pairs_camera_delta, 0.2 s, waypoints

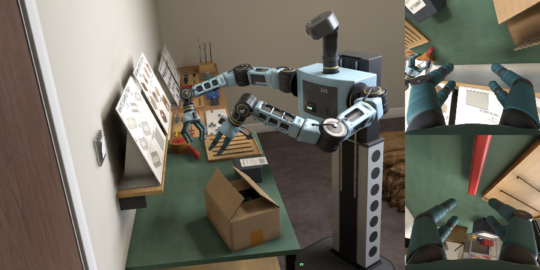R -32 18 2256, 23 96 -14, 86 -13 50, 54, tips 19 -35 131, 19 35 131, -19 35 131, -19 -35 131. L 62 34 1777, -41 62 66, -34 57 -75, 64, tips 19 40 131, 19 -40 131, -19 -40 131, -19 40 131. Base. Camera 1756, -11 -92 -37

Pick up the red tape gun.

R: position x=-32 y=+6 z=+60 rotation rx=+7.0 ry=+6.7 rz=+4.2 grip=+1 thumb thumb_x=+0 thumb_y=+0 thumb_z=+0 index index_x=+0 index_y=+0 index_z=+0 middle middle_x=+0 middle_y=+0 middle_z=+0 ring ring_x=+0 ring_y=+0 ring_z=+0 | L: position x=-10 y=-3 z=+12 rotation rx=-7.4 ry=+12.3 rz=+13.3 grip=-1 thumb thumb_x=+0 thumb_y=+0 thumb_z=+0 index index_x=+0 index_y=+0 index_z=+0 middle middle_x=+0 middle_y=+0 middle_z=+0 ring ring_x=+0 ring_y=-1 ring_z=+0 | base forward=+0 left=+0 turn_left=+0.0
